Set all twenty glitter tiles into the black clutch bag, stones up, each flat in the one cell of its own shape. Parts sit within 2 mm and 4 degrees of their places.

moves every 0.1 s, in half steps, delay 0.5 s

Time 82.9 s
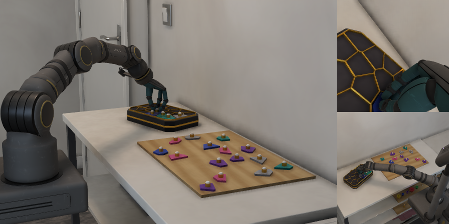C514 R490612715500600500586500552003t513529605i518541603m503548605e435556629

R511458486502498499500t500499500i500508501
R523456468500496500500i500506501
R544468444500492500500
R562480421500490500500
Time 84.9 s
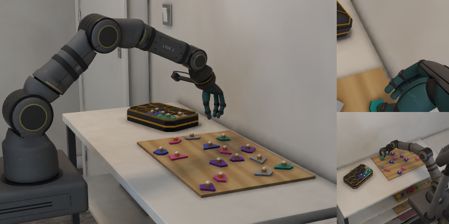C514 R539605655500600499567500574017t513525604i518554605m503554605e462537590

R522516470
hold
hold
R502500499
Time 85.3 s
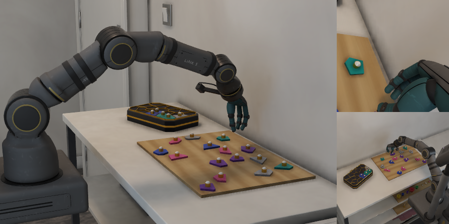C514 R553611637499600500561500580017t513525604i518554605m503554605e472546582

hold
hold
hold
R500512500
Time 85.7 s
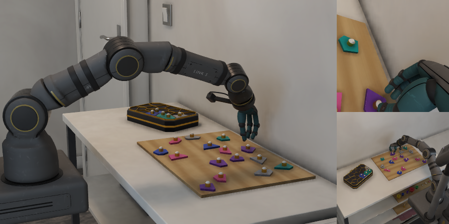C514 R557613632500600500559500581017t513525604i518554605m503554605e473548580

R500524500
R500532500
R500528500
R499522498
R499516498
hold
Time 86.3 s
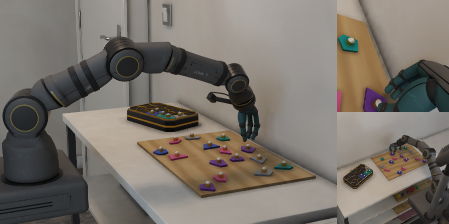C514 R557614632500600500559500581017t513525604i518554605m503554605e474549580

R500504500
hold
Rt499500500
hold
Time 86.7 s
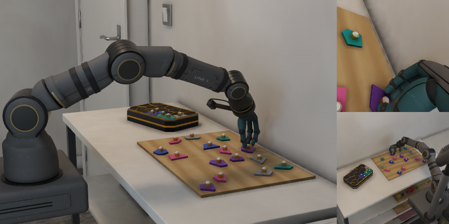C514 R557619632500600500559500581017t513525604i518554605m503554605e475551580

hold
Rt500505500i500496500m500495500
hold
Ri500495500m500495500
Rt500505500i500495500m500495500
Ri500495500m501500500
Rt500501500i500499500m500499500
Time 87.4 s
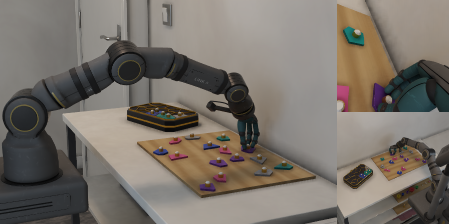C514 R557620632500600500559500581017t513525604i518554605m503554605e475551580

Rt500504498i500498499m500498499
Rt500507497i499496498m500496498
R502496499
R499486498t500505499m500497499
